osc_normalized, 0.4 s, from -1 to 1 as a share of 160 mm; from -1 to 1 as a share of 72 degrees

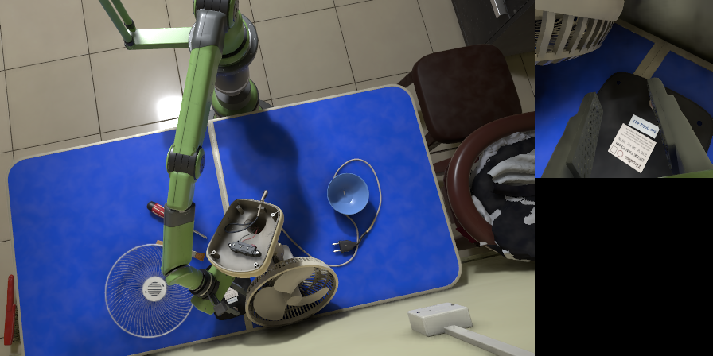R 636 15 26, 40 59 -71, 83 -56 0, 44. Camera 525 87 1193, -19 1 -98, 4 100 0

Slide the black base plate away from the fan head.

[0.010, -0.055, -0.005, -0.019, 0.015, -0.022, 0.16]
